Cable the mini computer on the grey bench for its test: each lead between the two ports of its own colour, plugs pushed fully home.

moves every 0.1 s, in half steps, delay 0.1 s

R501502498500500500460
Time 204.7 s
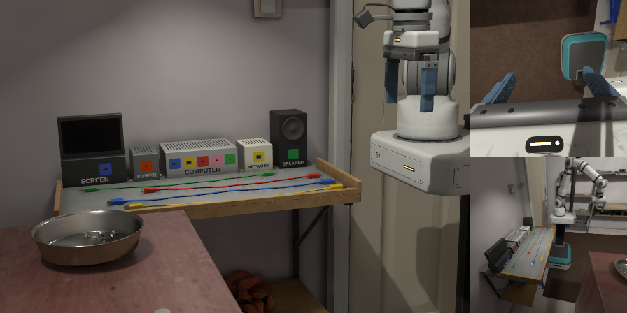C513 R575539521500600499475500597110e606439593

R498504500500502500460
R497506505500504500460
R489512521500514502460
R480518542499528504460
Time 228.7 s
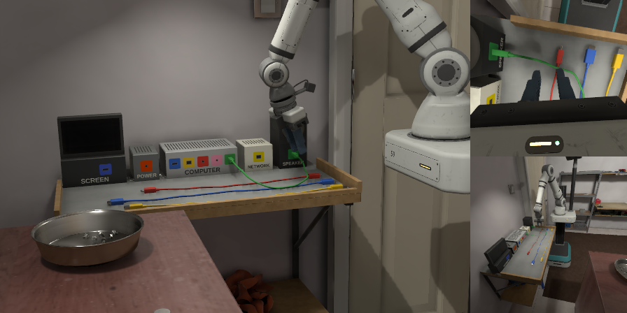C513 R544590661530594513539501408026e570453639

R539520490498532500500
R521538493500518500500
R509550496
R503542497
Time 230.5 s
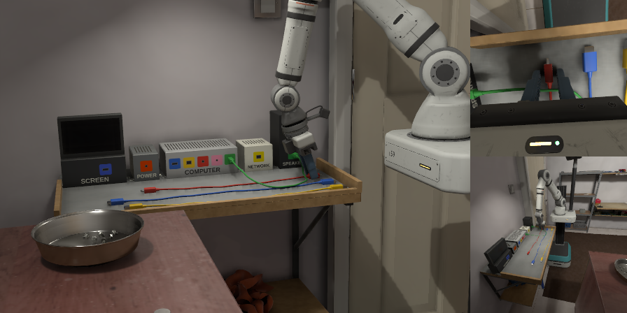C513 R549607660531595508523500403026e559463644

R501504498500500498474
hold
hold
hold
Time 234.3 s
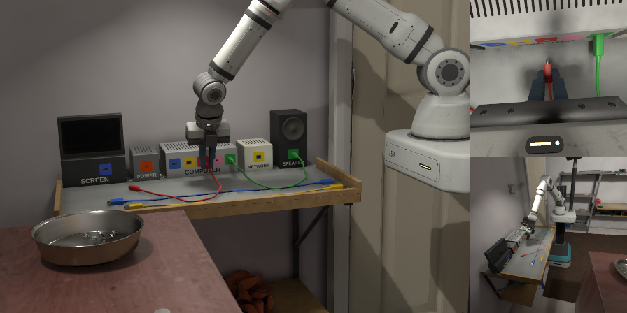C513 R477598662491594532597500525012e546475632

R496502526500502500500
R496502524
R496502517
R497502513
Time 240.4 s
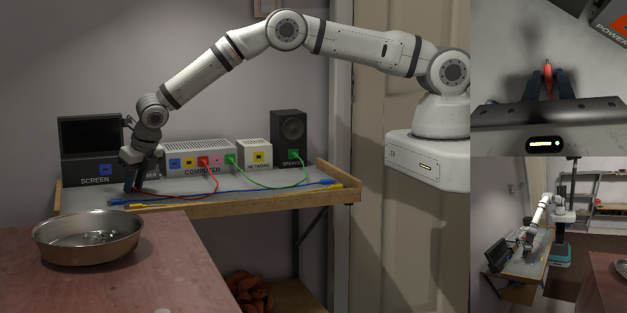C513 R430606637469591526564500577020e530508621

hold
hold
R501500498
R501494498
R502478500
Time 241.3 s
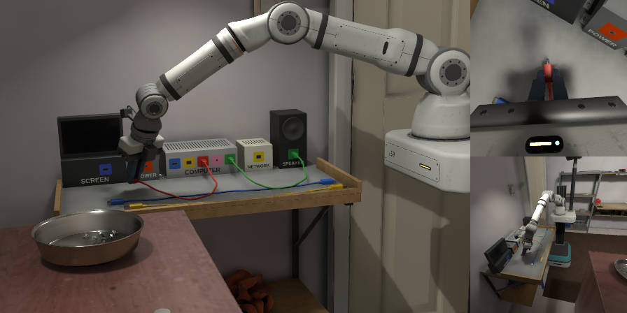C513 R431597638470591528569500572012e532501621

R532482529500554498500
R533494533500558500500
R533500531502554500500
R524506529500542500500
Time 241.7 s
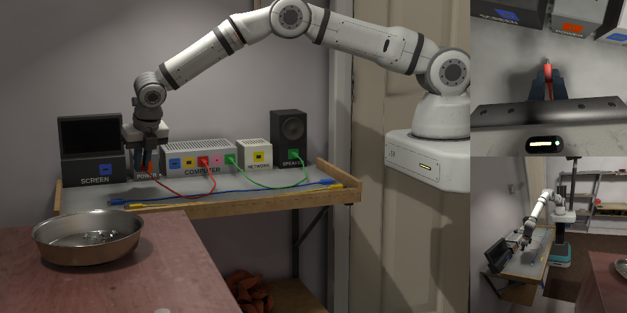C513 R437593645483592536591501542012e532501622

R515518525500528498500
R507522519500514498500
R503518512
R501508504
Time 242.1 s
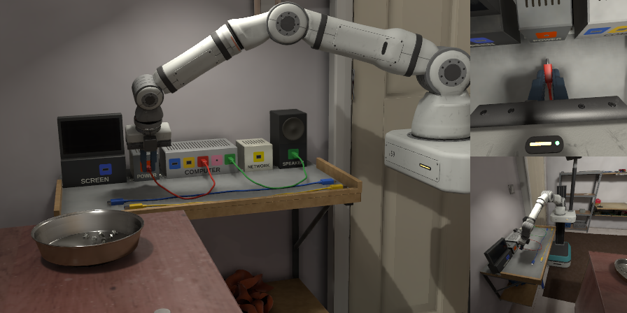C513 R439596649490592538597500525012e531505624

R500504502500500502500
hold
hold
hold
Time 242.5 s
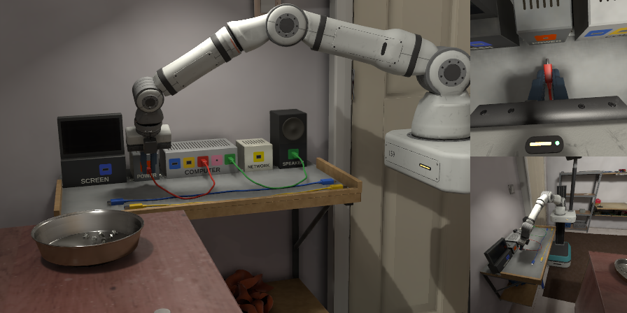C513 R439597650490592538597500525012e531505624

R498502509502502501500
R495502522
R493502531
R495502528
R495502522
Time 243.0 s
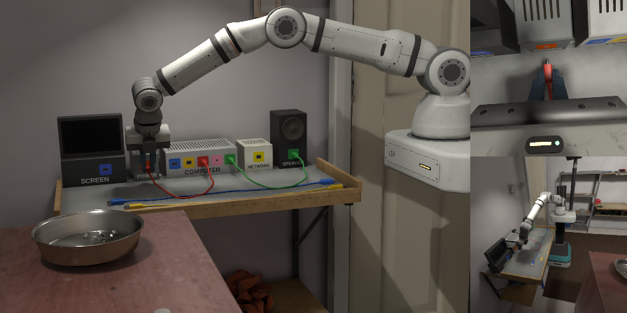C513 R438597655490592539597501524012e530507627

R498502517
R498502517
R497500521502500501500
R494500526504500501500
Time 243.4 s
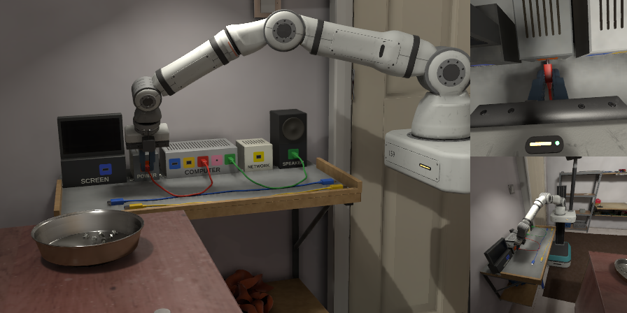C513 R437597659490592539597501524012e530509629

R493502531507500502500
R493502529
R495502522
R499502511502500501500
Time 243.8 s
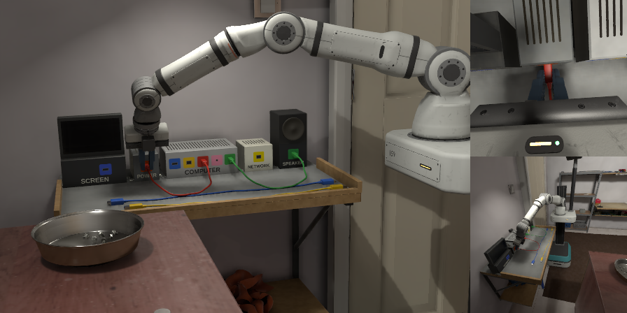C513 R437597660490591539597500524012e529510629

R500502502500500502500
R501502498
hold
hold
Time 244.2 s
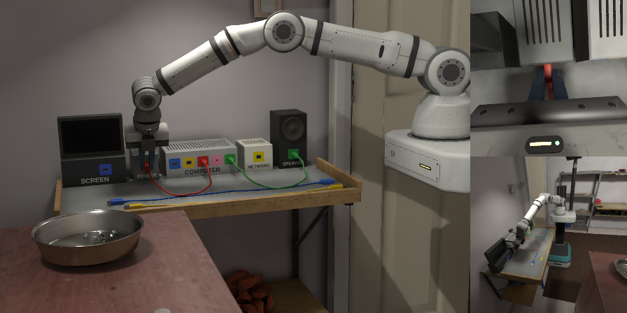C513 R437597660489591539597501524012e530509629

R501500498500500500521
hold
hold
hold
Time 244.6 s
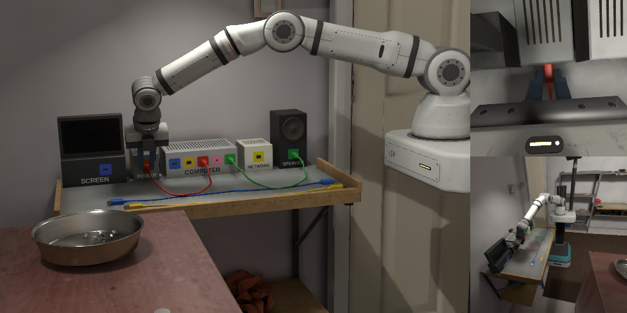C513 R436597660489591539597501525027e530509629

hold
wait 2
R503494497
R504486493
R507468488500502500500
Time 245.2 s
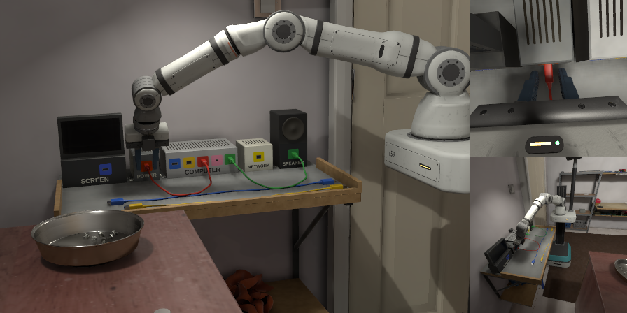C513 R437596660489591539597501524033e530507629

R514456482500504500500
R535460483500512500500
R562476484501520498500
R593490484501534498500
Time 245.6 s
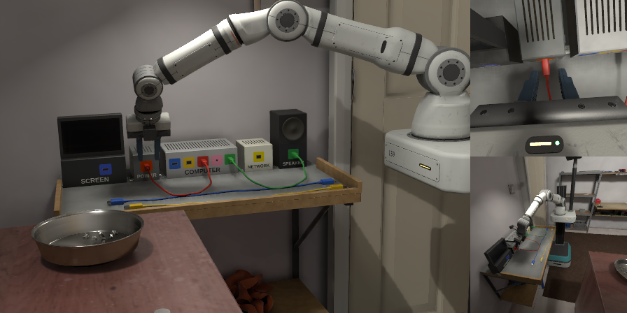C513 R442589657492591540598501519033e533497627

R620498484500544498500
R641500485500552498500
R647500485499554496500
R648502483499556496500
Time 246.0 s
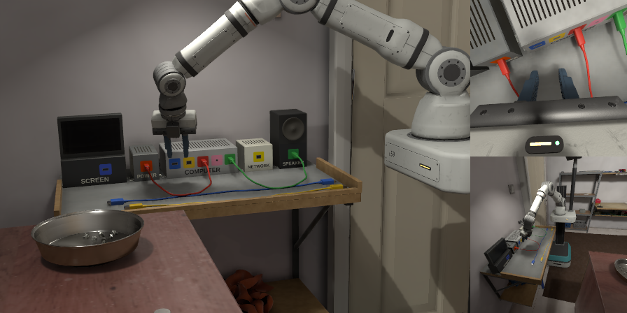C513 R467588654505591540599500487033e542480626

R648502483499556496500
R650502482499556494500
R651502484499556494500
R648502483499556496500
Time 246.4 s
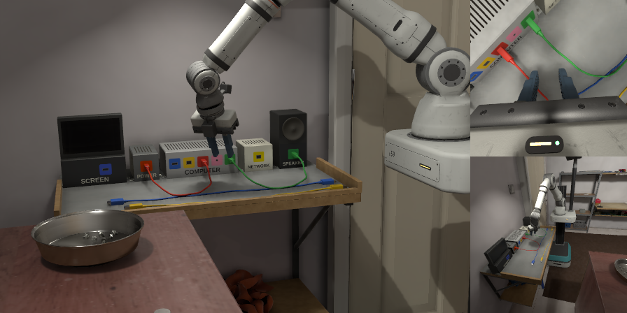C513 R497588651522592534587497450033e552468626

R648502483499556496500
R648502483497556497500
R648502483497556497500
R642502482497554497500
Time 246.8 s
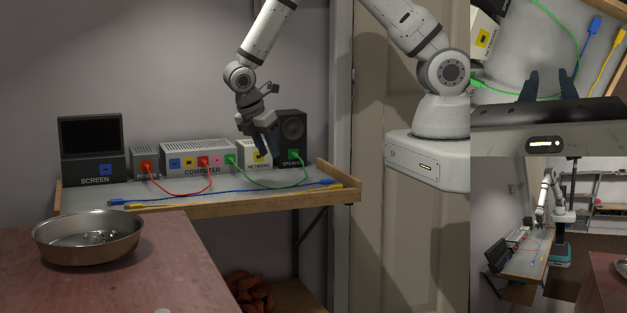C513 R528589648534591521561495421033e562458629

R634502482498550499500
R608508485498542499500
R578518488500530498500
R544538493500518498500
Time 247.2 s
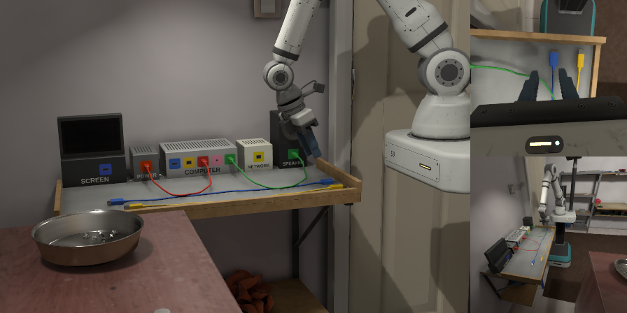C513 R553589645540591507532493405033e570452632

R519550495
R506544499
R501528498
R500514498
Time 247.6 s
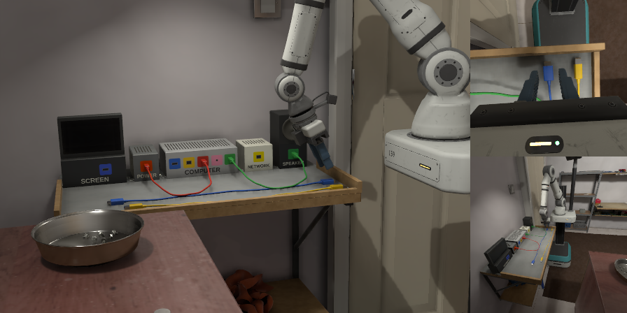C513 R557598645541591505527493404033e563457634

hold
hold
hold
hold
hold
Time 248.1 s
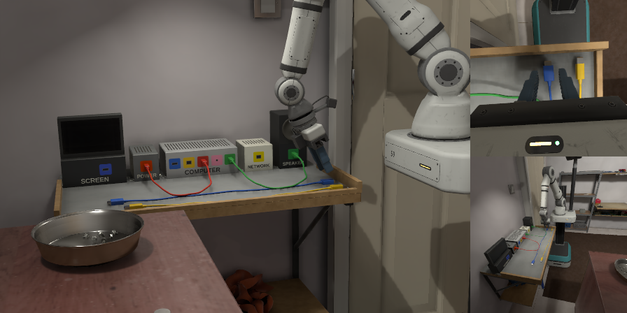C513 R557599645541591505527493404033e563458634

hold
R499502496
hold
R500502498
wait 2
R501514498
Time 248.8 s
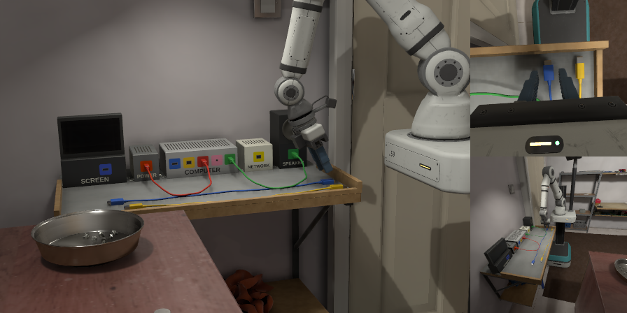C513 R556599645541591505527493404033e563458634

R501526498
R501536498
R501536498500502500500
R501528496
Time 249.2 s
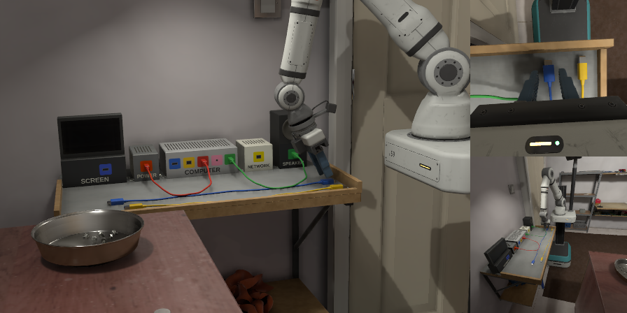C513 R557604645541591505527493404033e558462635

R500518498
R501510498
hold
hold
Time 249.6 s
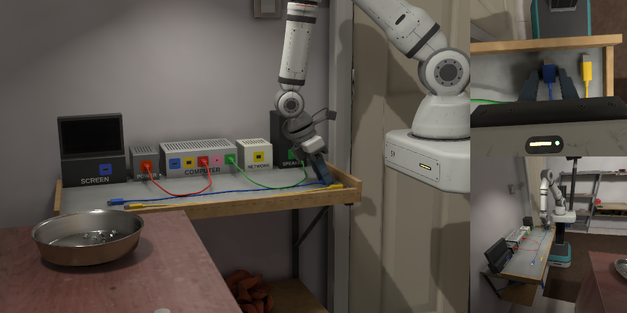C513 R557606645541591505526493404033e556464635

R501504498500500500468
hold
hold
hold
R501504496
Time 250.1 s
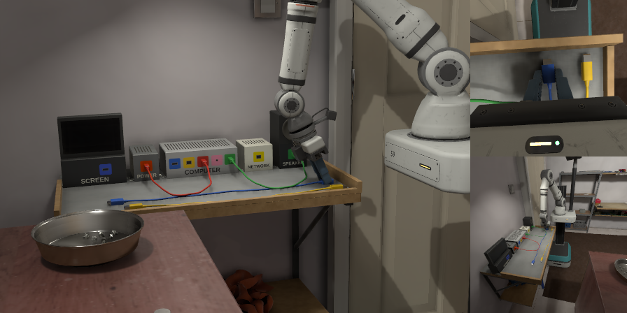C513 R556607645541591505526493404019e556464635

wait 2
R501502498
R499496496500498500500
R494488493500496500500
R478474487500488500500
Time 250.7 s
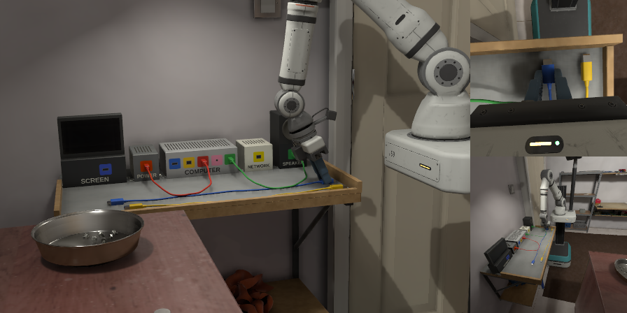C513 R556606645541591505527493404019e557463634

R458462480500478500500
R432452470500466500500
R412442463500454500500
R396436463500446500500
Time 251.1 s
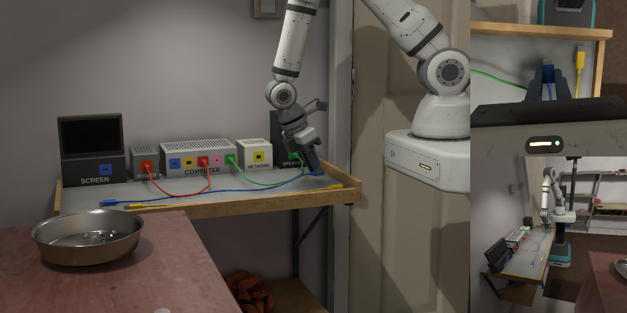C513 R546597640539591512544493411019e561458626

R388436465500444500500
R384442474500444500500
R382452483500444500500
R379464496500444500500
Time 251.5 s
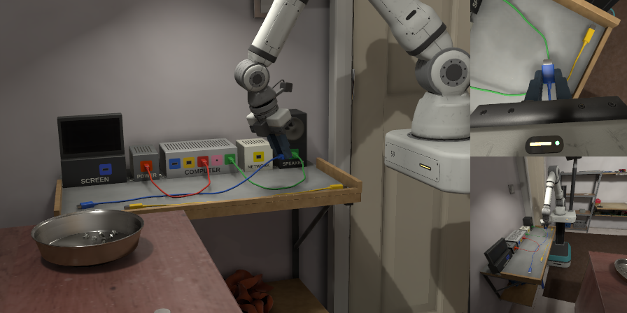C513 R522584634531591527576493436019e562458619

R376476507500442500500
R371492521500442502500
R370508533500442502500
R367526546500444502500
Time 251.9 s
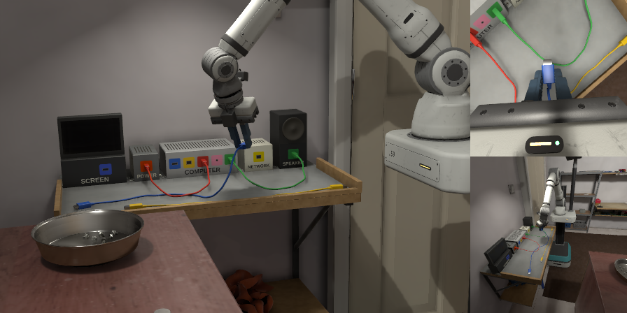C513 R496579637518591537596493472019e554466618

R364544557500444502500
R371558562500446502500
R385564558499452502500
R413558547499464502500
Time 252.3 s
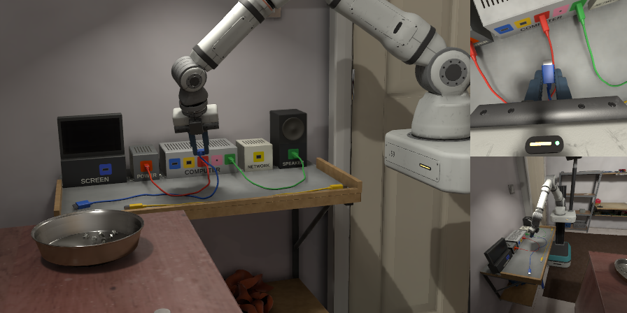C513 R469588648503591541599492510019e541481623

R446550532500476502500
R474536519501488504500
R491520506
R498510500
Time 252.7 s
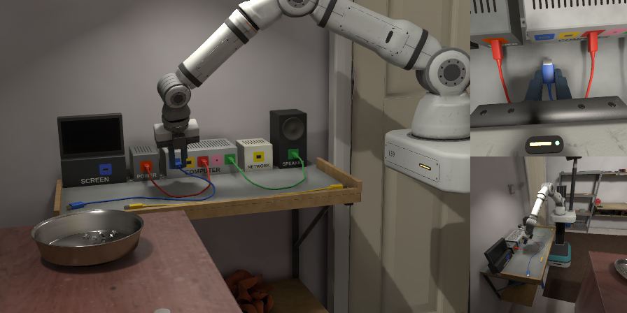C513 R458596655495591541597494525019e537489626

R502504500500500500500
hold
hold
R501502498
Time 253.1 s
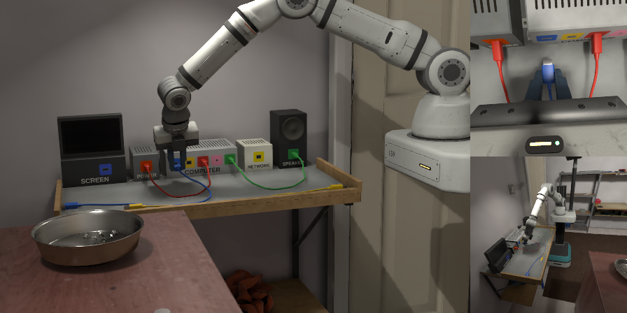C513 R458597655495591541597494525019e537489626

R501502504499500502500
R499504519496500509500
R497504530497500511500
R496502532498500507500
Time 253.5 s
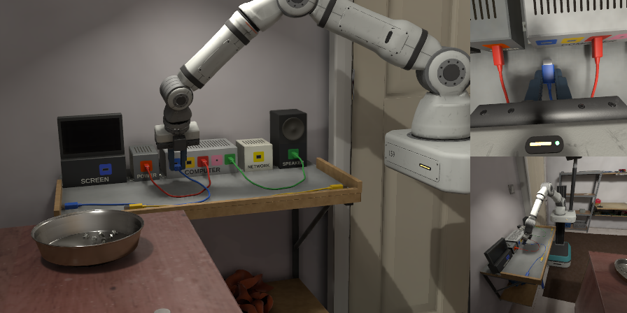C513 R458597659491591539597499525019e538488628

R494502524
R494502518
R498502515
R497502519
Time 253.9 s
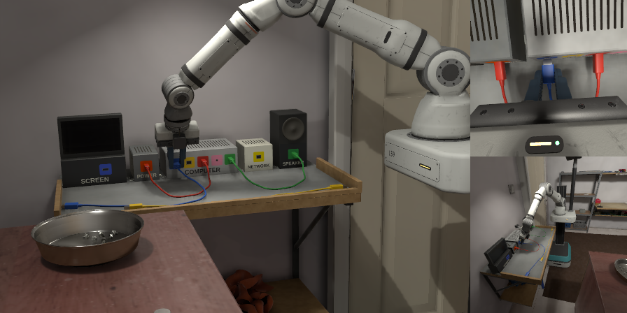C513 R456597663490592539597500525019e538489631

R496502524502500501500
R493502531504500501500
R494502533507500502500
hold
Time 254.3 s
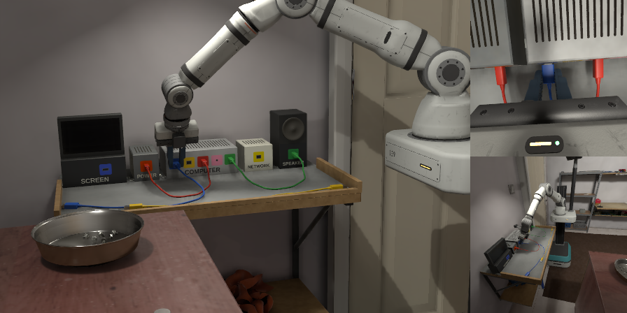C513 R456597665490592539597500525019e537489632

R498502517
R501502506502502501500
R502502500500502500500
hold
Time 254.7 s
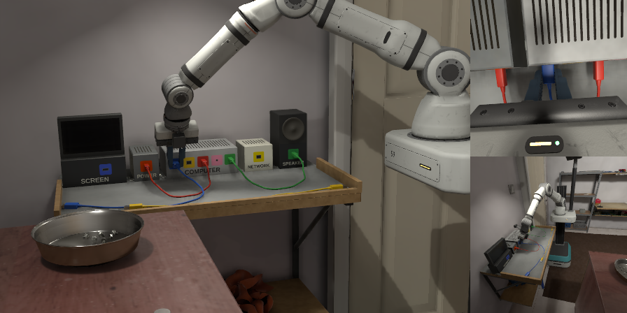C513 R456597665490592539597500525019e537489632

hold
R502502500502500500510
R502502500500500500508
hold
hold
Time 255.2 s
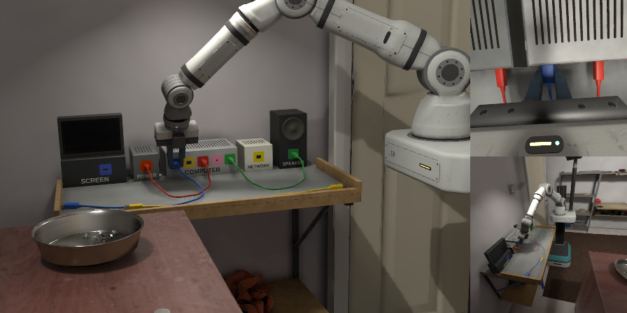C513 R456597665490591539597500525026e537489632

R501500496
R502494493
R504484493
R507468488
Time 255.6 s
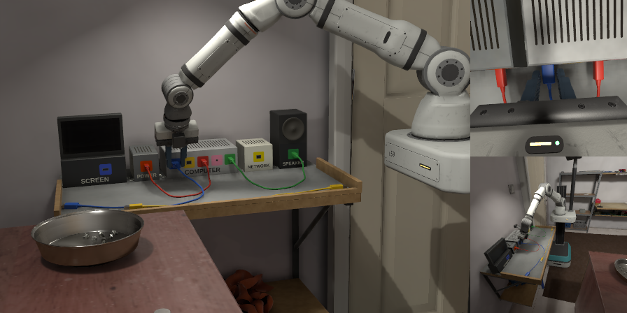C513 R456596665490592539597500525027e538488632

R512458482502504500500
R528464479500510498500
R549478475500520498500
R579490470500534498500
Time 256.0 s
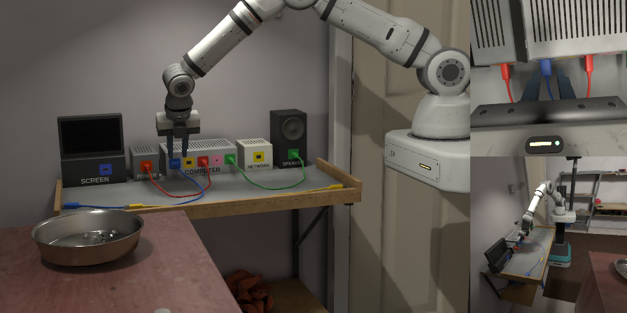C513 R460589662492592539598500520027e542481630

R602498464500544498500
R620502461497552497500
R630502459495556497500
R634502458495558497500
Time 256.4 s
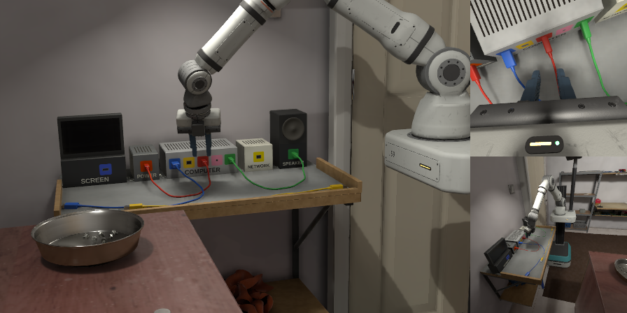C513 R481588655506592538599499488027e549471626

R634502458497558497500
R634504458497558497500
R633504456496558499500
R633502456496558499500
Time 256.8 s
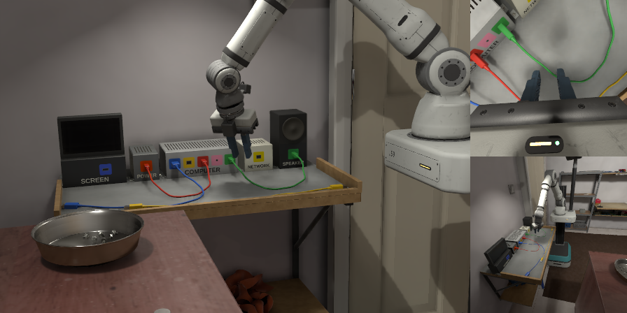C513 R509589647521593530586497450027e558462625

R633502456496558499500
R633502456496558499500
R631502456496558499500
R625502458496556501500
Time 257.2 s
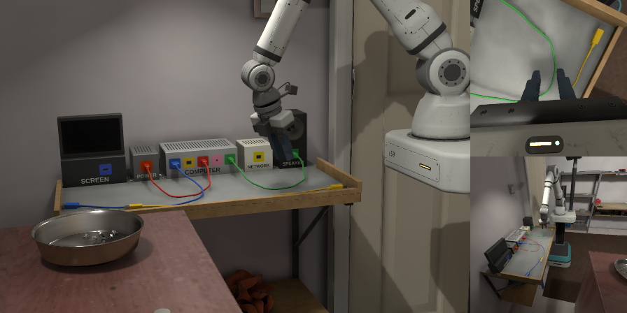C513 R536589638530594517559495419027e568453624

R614504463496552501500
R591510468498540500500
R564520477498528500500
R535538485498516500500
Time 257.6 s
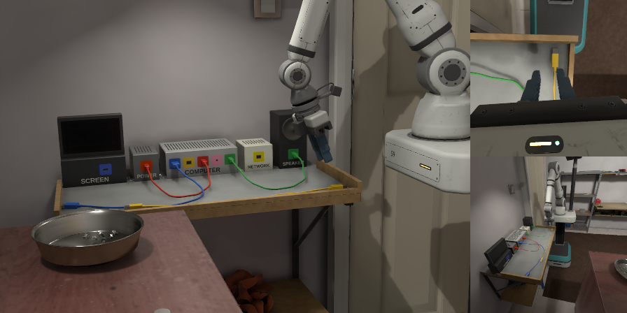C513 R558590631533594504530494405027e574449625

R515550494
R503544497
R500528498
R500514498500500500500
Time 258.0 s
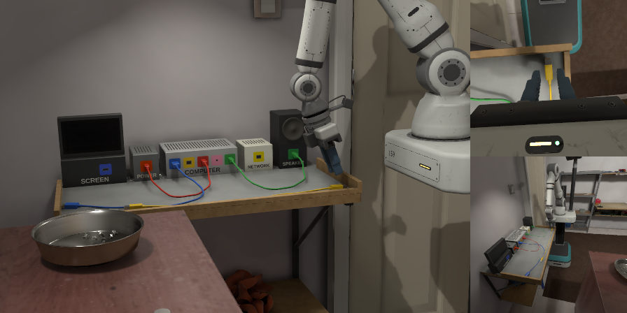C513 R561598630533594502525493403027e567454625

hold
hold
hold
R501512496
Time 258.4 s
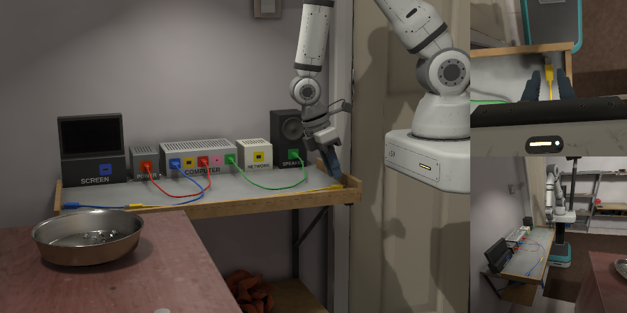C513 R561599630533594502525493403027e566454625

R499526494
R499534494
R499536496
R501528496
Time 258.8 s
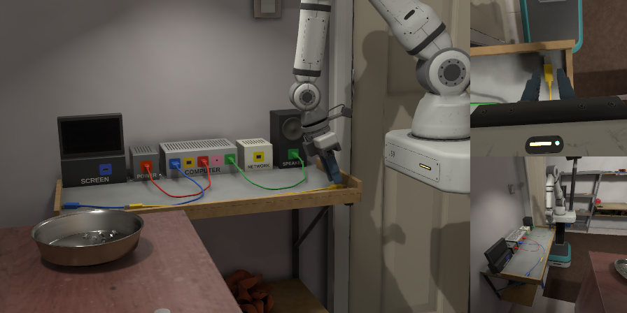C513 R560604630533594502525493403027e561459625

R499518496
R500508498
hold
hold
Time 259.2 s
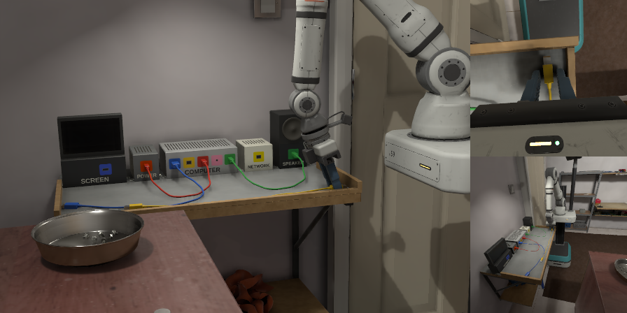C513 R560607630533594502525493403027e559461625

R501504498502500500474
hold
hold
hold
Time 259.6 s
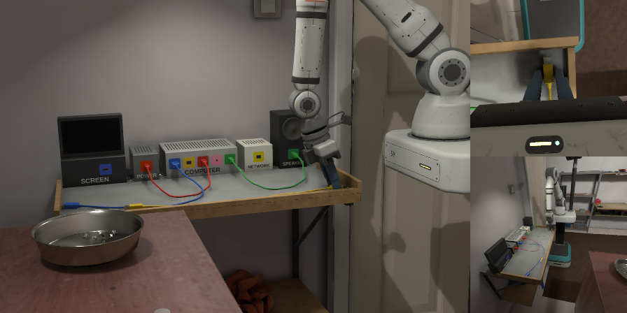C513 R560607630533594502525494403015e559461625

hold
hold
R500500498
R500498498
R500488500500498500500
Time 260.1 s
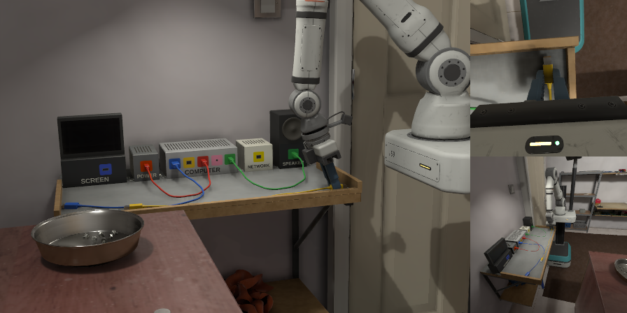C513 R560607630533594502525494403014e559460625

R498472500500496500500
R490456509500488500500
R476444519500476500500
R461442533502460500500
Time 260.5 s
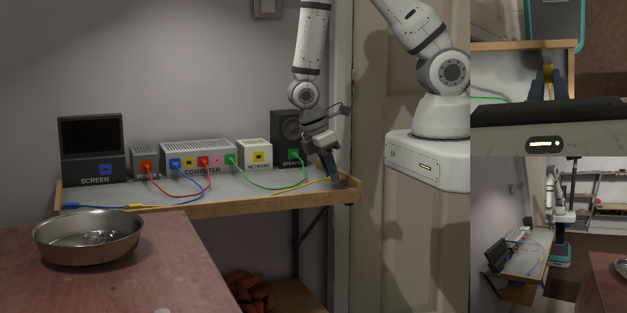C513 R558598632533594505534493406014e566454625

R449448544502448501500
R443464552502438501500
R438480555502434501500
R436492556502432501500
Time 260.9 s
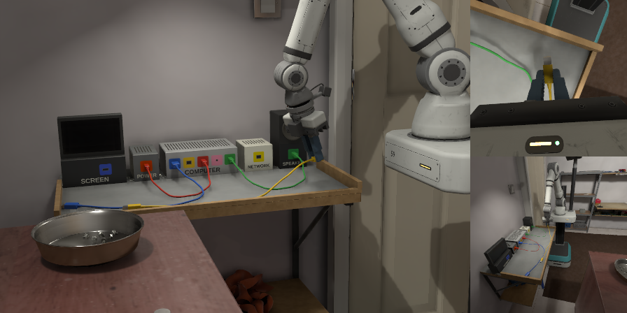C513 R546589643527594519569495428014e572451626

R437496553503432503500
R438498555503432503500
R438500555501434504500
R438500555501434504500
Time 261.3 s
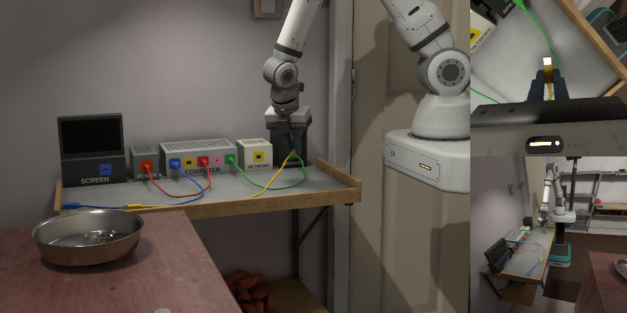C513 R533588654513595530595497469014e570452629

R437498553501434504500
R443502550501438504500
R450510546500446502500
R460526539500460502500
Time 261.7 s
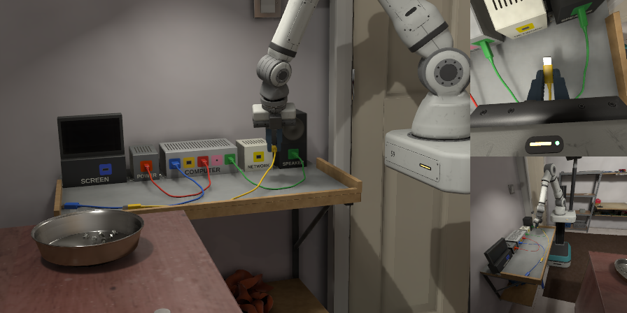C513 R521588666497595532599499513014e569453635

R475542531500474502500
R487546520500488502500
R495536512500496500500
R500520502
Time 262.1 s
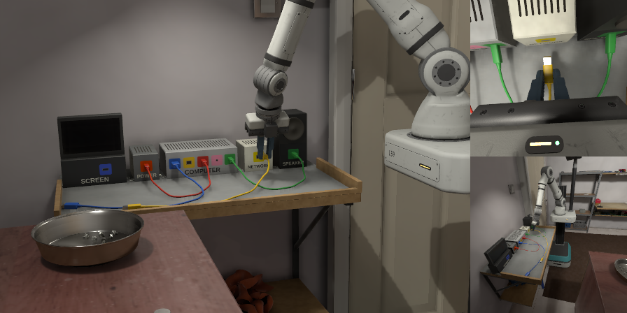C513 R517596671493595532597499525014e563458639

R502508500
R503504497
hold
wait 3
R503504497
